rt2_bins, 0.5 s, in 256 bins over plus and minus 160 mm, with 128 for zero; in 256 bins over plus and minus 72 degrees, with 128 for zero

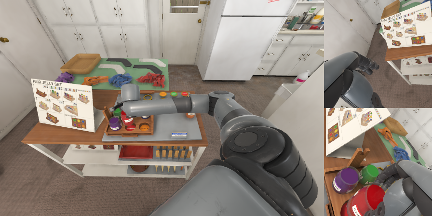R 610 -141 181, 0 0 -100, 100 4 0, 52, tips 17 11 124, 27 80 125, 6 79 124, -14 42 57. L 417 421 444, 0 0 -100, -100 0 0, 96, tips 17 13 122, 29 -106 123, 6 -107 125, -18 -107 121. Base. Head -35 46. Camera 118 -46 692, 57 -40 -72, -57 -82 0

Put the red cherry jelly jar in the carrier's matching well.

0 128 128 118 128 128 128 157 128 128 128 128 128 128 128 128 128 128 128 128 128 128 128 128 128 128 0 128 128 128 128 128 128 128 128 128 128 128 128 128 128 128 128 128
